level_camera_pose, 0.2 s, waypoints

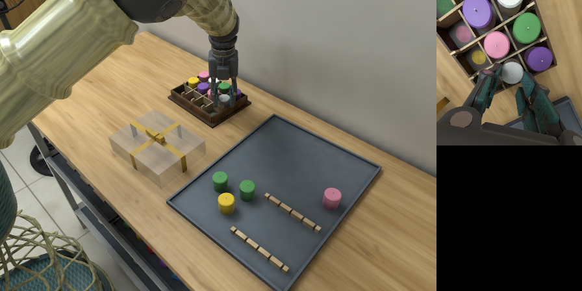R -1 613 846, 0 100 1, 100 0 -2, 36. Base. Camera 675, -2 69 72, 100 3 0
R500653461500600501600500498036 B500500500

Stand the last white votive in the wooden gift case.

R500653461500600501600500498027
